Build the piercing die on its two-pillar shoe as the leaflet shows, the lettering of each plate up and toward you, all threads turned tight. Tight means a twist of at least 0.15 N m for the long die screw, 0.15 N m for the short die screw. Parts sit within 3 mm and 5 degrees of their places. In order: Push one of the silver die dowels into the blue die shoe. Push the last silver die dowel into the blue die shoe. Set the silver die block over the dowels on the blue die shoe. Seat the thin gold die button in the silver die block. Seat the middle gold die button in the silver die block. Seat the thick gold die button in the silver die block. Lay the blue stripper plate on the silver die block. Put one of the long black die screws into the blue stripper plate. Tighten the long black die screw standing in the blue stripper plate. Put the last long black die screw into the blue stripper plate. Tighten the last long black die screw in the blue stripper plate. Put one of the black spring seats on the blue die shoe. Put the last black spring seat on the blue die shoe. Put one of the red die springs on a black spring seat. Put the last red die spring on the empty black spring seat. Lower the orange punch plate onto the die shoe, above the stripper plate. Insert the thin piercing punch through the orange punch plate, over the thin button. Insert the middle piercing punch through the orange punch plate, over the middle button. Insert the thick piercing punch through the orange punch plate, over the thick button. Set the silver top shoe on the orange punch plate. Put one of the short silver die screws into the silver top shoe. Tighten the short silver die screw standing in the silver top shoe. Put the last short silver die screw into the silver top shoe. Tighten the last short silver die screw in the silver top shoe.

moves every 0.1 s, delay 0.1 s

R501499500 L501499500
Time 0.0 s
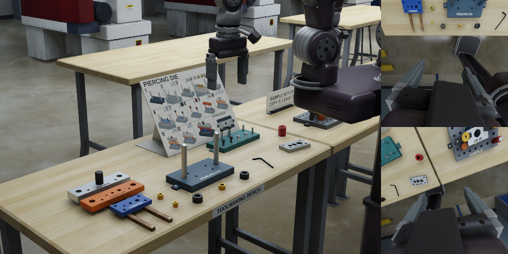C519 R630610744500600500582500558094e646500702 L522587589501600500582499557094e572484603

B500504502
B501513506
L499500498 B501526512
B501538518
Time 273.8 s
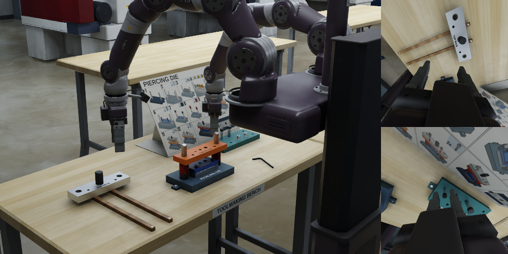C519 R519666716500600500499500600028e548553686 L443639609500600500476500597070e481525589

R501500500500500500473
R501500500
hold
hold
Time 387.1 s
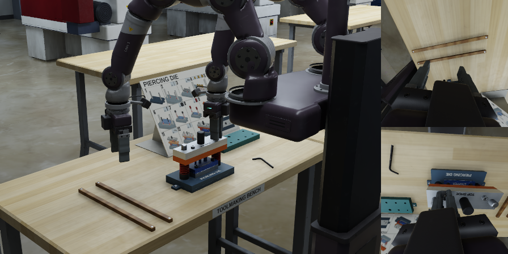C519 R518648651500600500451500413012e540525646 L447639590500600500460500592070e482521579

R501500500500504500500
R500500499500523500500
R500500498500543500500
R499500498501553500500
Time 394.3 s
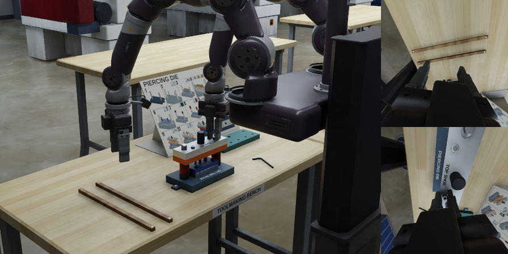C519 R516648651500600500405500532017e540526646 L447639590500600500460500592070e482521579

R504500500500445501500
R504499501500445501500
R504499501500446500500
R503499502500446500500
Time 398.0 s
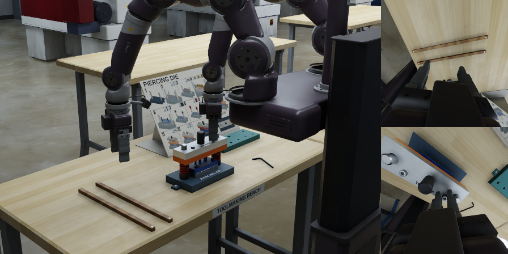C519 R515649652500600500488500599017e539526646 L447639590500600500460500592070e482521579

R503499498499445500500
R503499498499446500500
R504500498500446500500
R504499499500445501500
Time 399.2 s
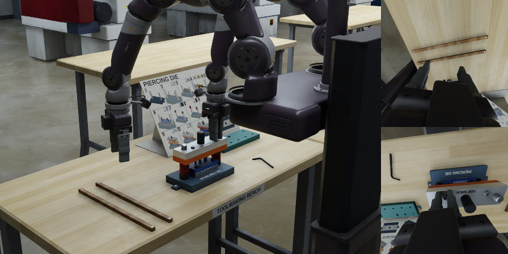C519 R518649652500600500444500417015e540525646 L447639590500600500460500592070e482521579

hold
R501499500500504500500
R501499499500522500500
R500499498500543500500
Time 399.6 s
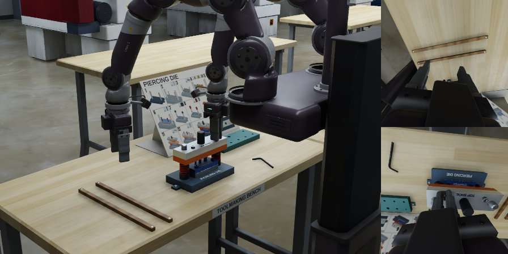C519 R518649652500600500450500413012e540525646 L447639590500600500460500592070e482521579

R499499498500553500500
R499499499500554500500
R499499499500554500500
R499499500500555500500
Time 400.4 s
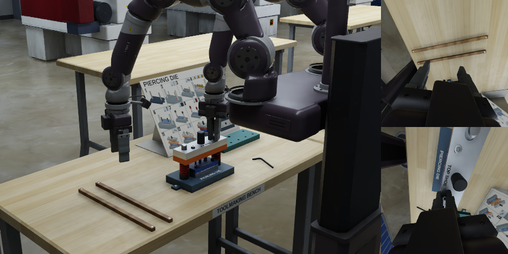C519 R516649651500600500411500546012e539526646 L447639590500600500460500592070e482521579

R500499502500554501500
R500499503500554500500
R501499503500555500500
R502499503501555500500
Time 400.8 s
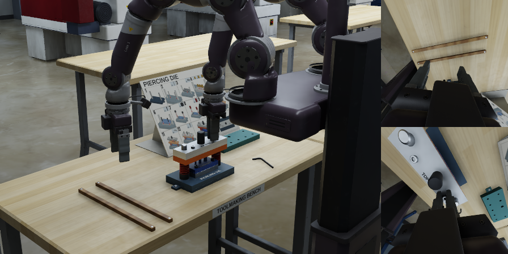C519 R515649652500600500472500596012e539526646 L447639590500600500460500592070e482521579

R502499503500554500500
R503499503500550500510
R502499502501532500505
hold
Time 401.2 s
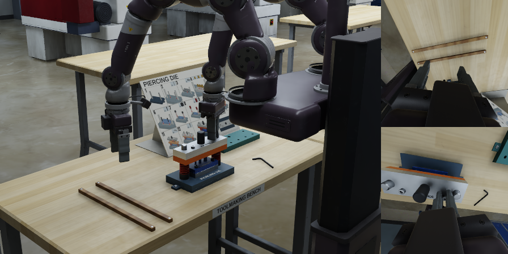C519 R515649653500600500549500587013e539526647 L447639590500600500460500592070e482521579

R502499501
R502499500500496500500
R501499499500477500500
R501500498500457500500
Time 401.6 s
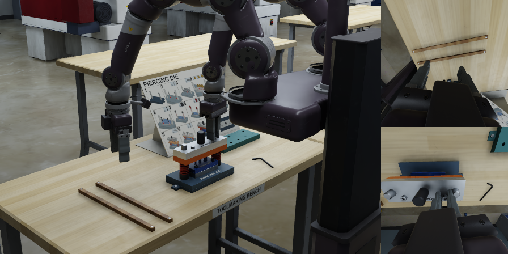C519 R515649653500600500556500583017e539526647 L447639590500600500460500592070e482521579

R501500497500447500500
R501499497500446500500e503502498 Le499500500
R502499497500446500500
R502499498500445500500
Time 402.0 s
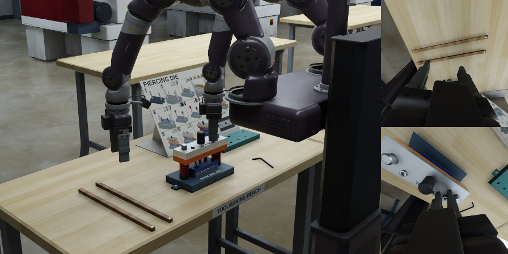C519 R515649652500600500488500599017e539527646 L447639590500600500460500592070e482521579

R503499498500445500500
R503499498500446500500
R503499498500446500500
R504499499500446500500
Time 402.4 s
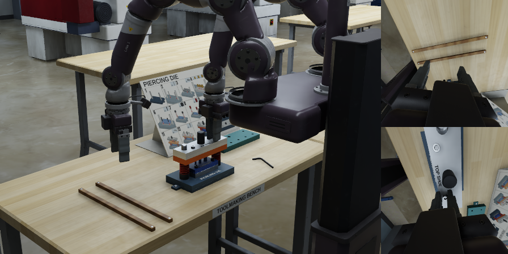C519 R516649651500600500420500560017e540526646 L447639590500600500460500592070e482521579

R504499500500445500500
R504499500500445500500
R504500500500446500500
R504500501500446500500
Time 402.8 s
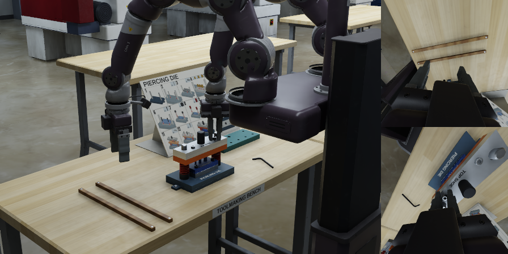C519 R517649651500600500402500482017e540526646 L447639590500600500460500592070e482521579

R504499502499445500500
R504499502499449500484
R503500501500468500500
hold
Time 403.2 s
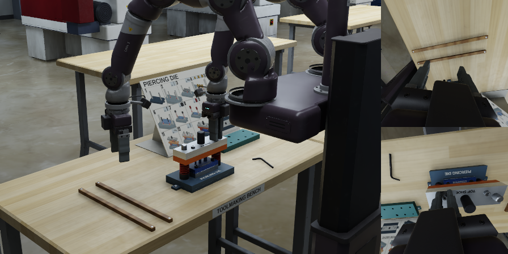C519 R518649652500600500443500418012e540526646 L447639590500600500460500592070e482521579

R502500500
R502500500500504500500
R501500499500523500500
R500500498500543500500
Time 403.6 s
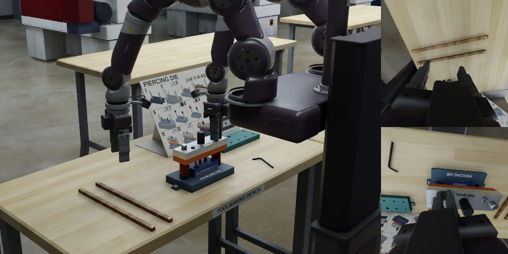C519 R518649652500600500451500413012e540526646 L447639590500600500460500592070e482521579

R500500498500553500500
R499500499500554500500
R499500499500554500500
R499500500500554500500
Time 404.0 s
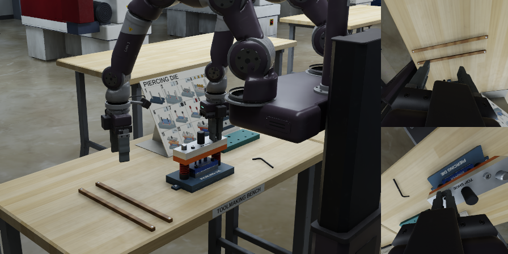C519 R517649651500600500406500467012e540526646 L447639590500600500460500592070e482521579

R499500500500554500500
R499500501500555500500
R499500501500555500500
R499500502500555500500
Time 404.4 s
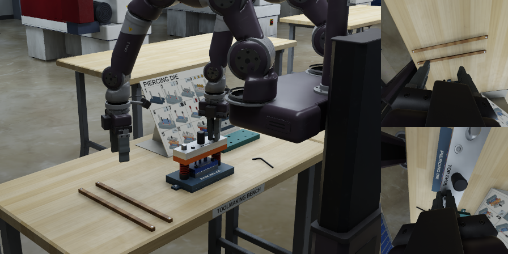C519 R516649651500600500411500546012e540526646 L447639590500600500460500592070e482521579

R500500502500554500500
R500500503500554500500
R501500503500554500500
R501500503500555500500
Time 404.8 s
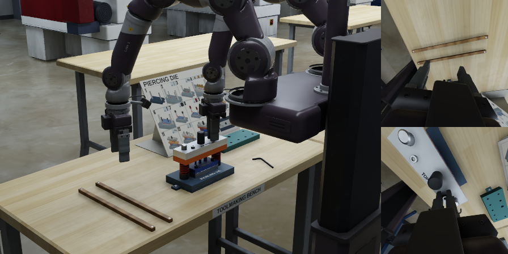C519 R515649652500600500472500596012e539526646 L447639590500600500460500592070e482521579

R502500503500555500500
R502500503500551500510
R502500502500532500505
hold
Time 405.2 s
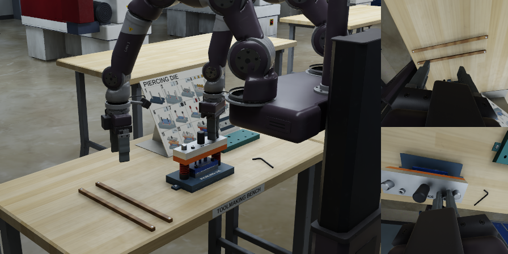C519 R515649653500600500549500587017e539527647 L447639590500600500460500592070e482521579

hold
hold
hold
hold
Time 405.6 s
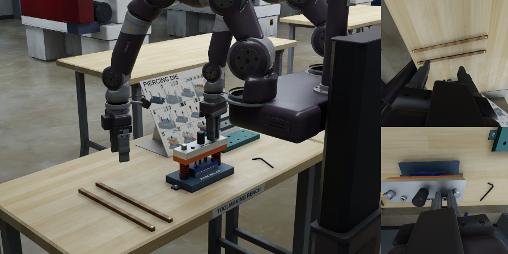C519 R515649653500600500557500582017e539527647 L447639590500600500460500592070e482521579

R501499500501477500500
R501499499501455500500
R500499498500446500500
R501499497500446500500
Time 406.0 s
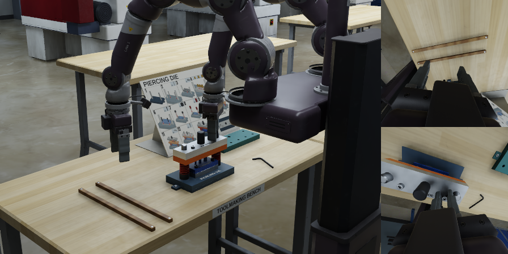C519 R515649653500600500518500598017e539527647 L447639590500600500460500592070e482521579

R501499497500446500500
R500499499500445500500
R502499499500445500500
R504499498499446500500
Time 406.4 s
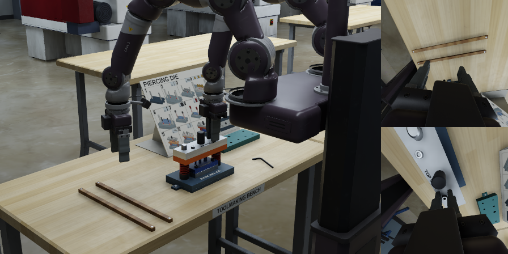C519 R515649652500600500441500581017e539527646 L447639590500600500460500592070e482521579

R504499498500446500500
R504499498500446500500
R504499499500445500500
R504500500500445500500
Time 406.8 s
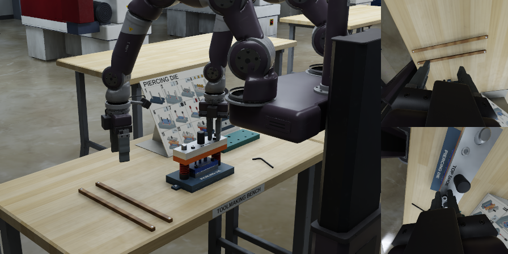C519 R516649651500600500401500513017e539526646 L447639590500600500460500592070e482521579

R505500501500446500500
R505499501499446500500
R504499502499446500500
R503499502500449500483
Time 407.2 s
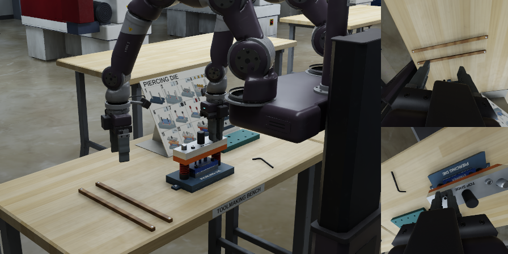C519 R517649651500600500422500437017e539526646 L447639590500600500460500592070e482521579

R502500501500468501500
R502499502500488501500
R501499501
R501499501500504500500
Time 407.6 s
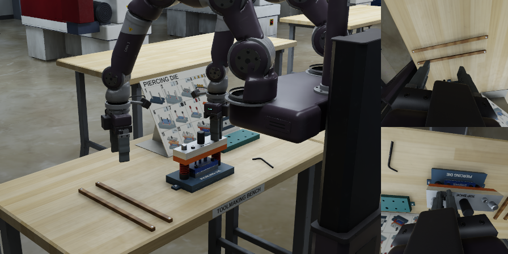C519 R518649652500600500453500412012e540526647 L447639590500600500460500592070e482521579

R500499500500523500500
R500500499500544500500
R499500499500553500500
R499500499500554500500
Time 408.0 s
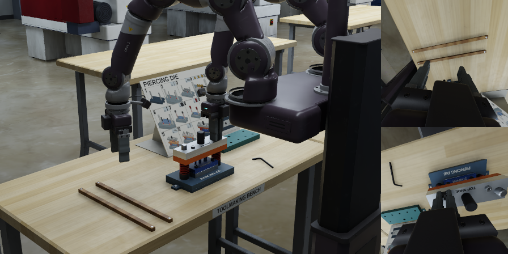C519 R517649651500600500420500440012e539526646 L447639590500600500460500592070e482521579

R499500500500555500500
R499500501500555500500
R499500501501554500500
R499500502501554500500
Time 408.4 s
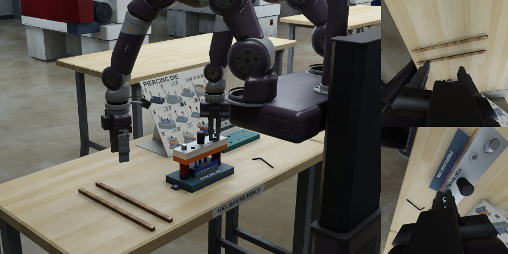C519 R516649651500600500401500517012e539526646 L447639590500600500460500592070e482521579

R499500502500555500500
R500500503500555500500
R500500503500554500500
R501499503500554500500
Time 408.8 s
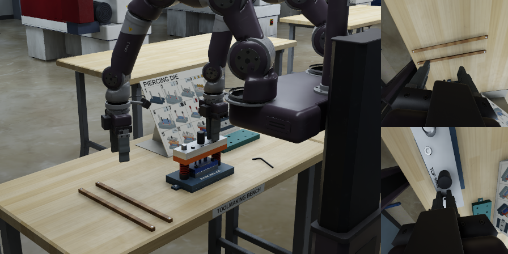C519 R515649652500600500444500583012e539526646 L447639590500600500460500592070e482521579

R501499504500555500500
R502499504500555500500
R503499503501555500500
R503499503501551500510
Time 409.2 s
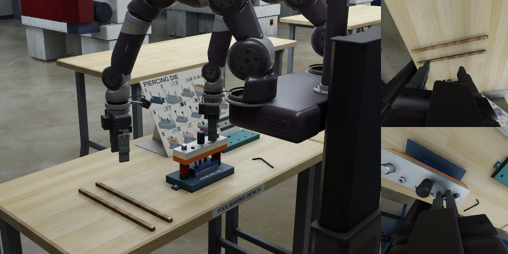C519 R515649653500600500512500599012e539527647 L447639590500600500460500592070e482521579

R503499502500532500505
R503499501500508500500
R505499500500479499500
R504500499500456499500
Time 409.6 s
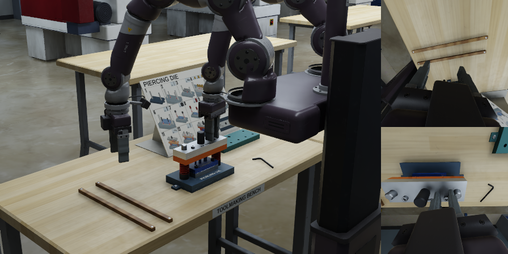C519 R514649653500600500553500585021e539526647 L446639590500600500460500592070e482521579

R502499499500446500500
R499499500500444501500
R500500498500445500500
R499500498500445501500
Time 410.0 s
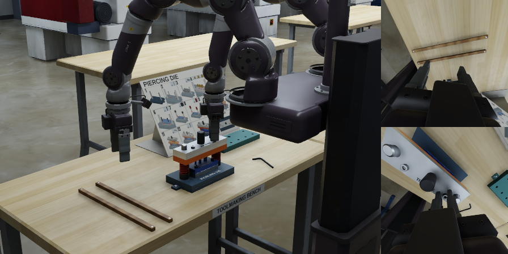C519 R516649652501600499479501598016e539527647 L447638590500600500460500592070e482521579

R499500499500444501500
R503499499500445500500
R505499498500446500500
R505499499500446501500
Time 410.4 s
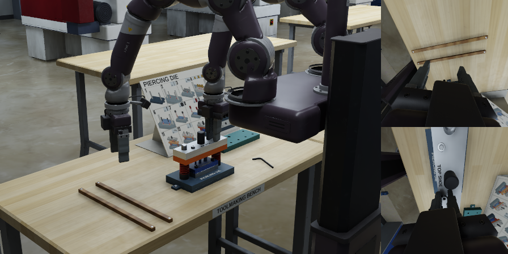C519 R515649652500600500414500551017e539527646 L447639590500600500460500592070e481521579

R505499499500445501500
R504499500500445500500
R504499501500446500500
R504500501500446500500
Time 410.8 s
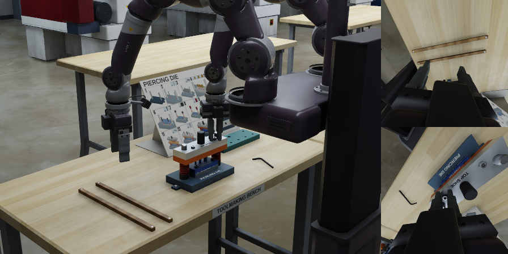C519 R517649651500600500404500473017e539526646 L447639590500600500460500592070e482521579

R504500501500445500500
R503499502500449500483
R502499502500468500500
R500499502
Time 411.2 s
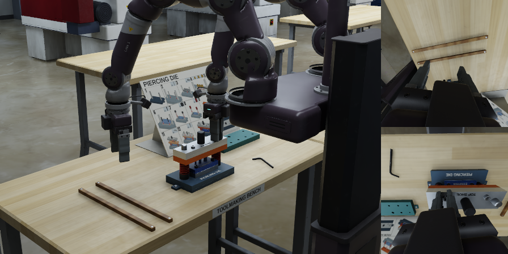C519 R518649652500600500449500414013e540526646 L447639590500600500460500592070e482521579

hold
R500499501500504501500
R500499500500523501500
R499499500500544501500
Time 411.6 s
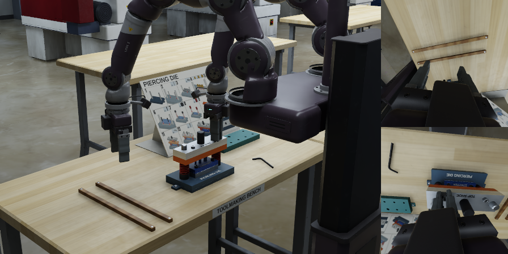C519 R518649652500600500448500415012e540526647 L447639590500600500460500592070e482521579

R498499500500554500500
R498499500500555500500
R498499501501556500500
R498499502501556500500
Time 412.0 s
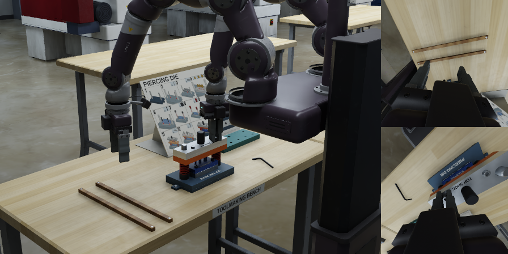C519 R517649651500600499403500475012e539526646 L447639590500600500460500592070e482521579

R498499502501556500500
R499499503501556500500
R499499503501556500500
R500499504501556500500
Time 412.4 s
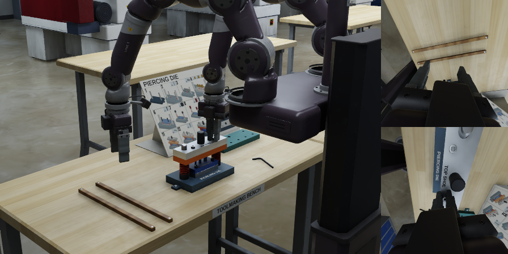C519 R515649651500600500416500554012e539527646 L447639590500600500460500592070e482521579

R501499504501555500500
R501499504501555500500
R502499504501556500500
R503499504501556500500
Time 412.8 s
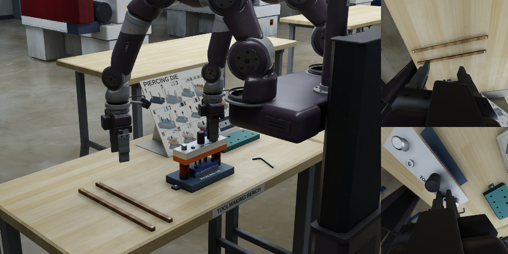C519 R515649652500600500481500598012e539527647 L447639590500600500460500592070e482521579

R503499504501556500500
R504499503500552500510
R504499502500533500505
hold
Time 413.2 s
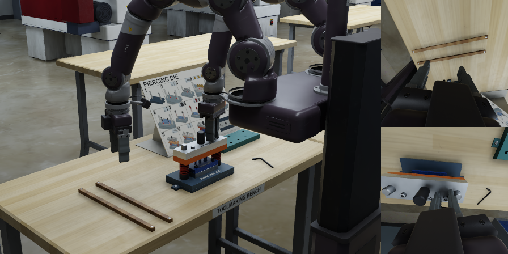C519 R514649653499600499553501585021e539527647 L447639590500600500460500592070e482521579

R504498501501503500500
hold
hold
hold
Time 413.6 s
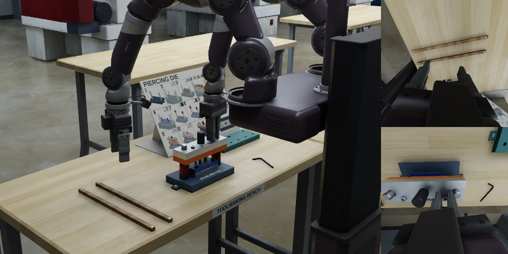C519 R515649653500600500557500582017e539527647 L447639590500600500460500592070e482521579

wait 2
R501498500500478500500
R501498499500455500500
R500499498500446500500
R500500498500446500500
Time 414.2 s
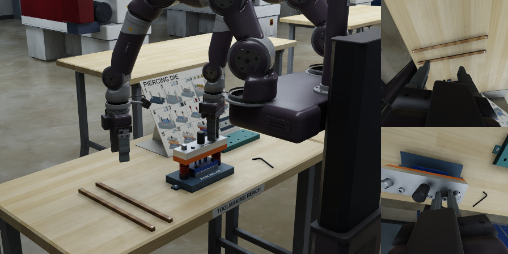C519 R515649653500600500528500596017e539527647 L447638590500600500460500592070e482521579

R500499498500446500500
R499499499500445501500
R502500499500445500500
R504500499500446500500
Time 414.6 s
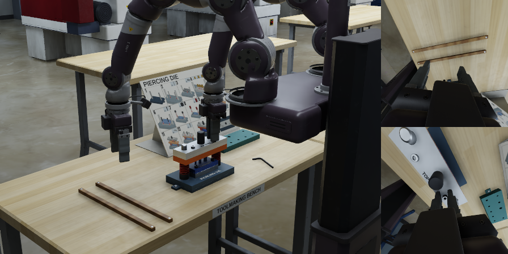C519 R515649652500600500450500586017e539527646 L447639590500600500460500592070e481521579

R505499498500446500500
R505499498500445501500
R504499499500445501500
R504499500500446500500
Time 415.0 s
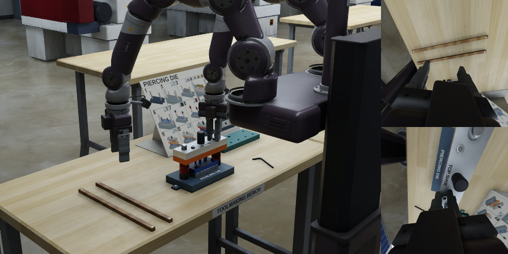C519 R516649651500600500403500523017e539527646 L447639590500600500460500592070e482521579

R504499501500446500500
R504499501500446500500
R503499502500445500500
R503499502500449500483
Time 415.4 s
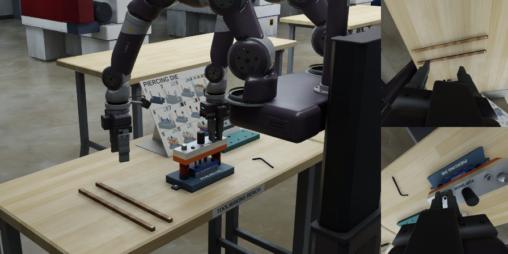C519 R517649652500600500416500445017e540526646 L447639590500600500460500592070e482521579

R501499502500468501500
hold
hold
R499499502500504501500
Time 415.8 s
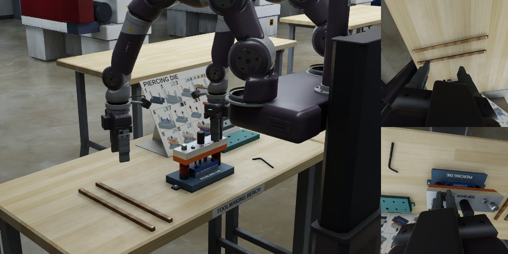C519 R518649652500600500453500412012e540526647 L447638590500600500460500592070e482521579

R499500501500523501500
R498500500501544501500
R497500501501554500500
R497500501500556500500
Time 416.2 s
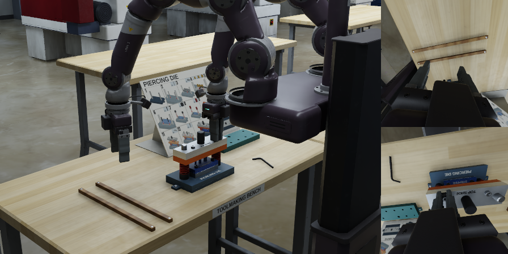C519 R518649651500600500427500431012e540526646 L447639590500600501460500592070e482521579

R497500502500556501500
R498500503501555501500
R498500503501556500500
R499500504501556500500
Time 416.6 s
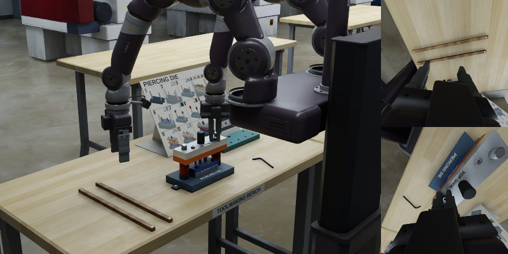C519 R516649651500600499400500505012e539527646 L447639590500600501460500592070e482521579

R499500504501556500500
R500500505501556500500
R501500505501556500500
R501499505501556500500
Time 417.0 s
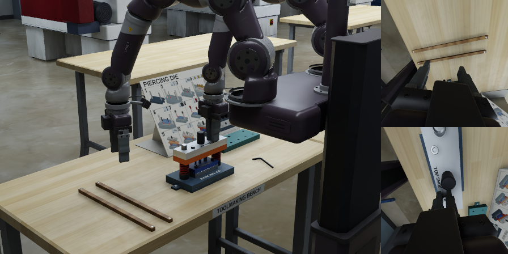C519 R515649651500600499435500576012e539527646 L447639590500600500460500592070e482521579

R502499505501556500500
R503499505501555500500
R504499504501555499500
R504499504500552499510
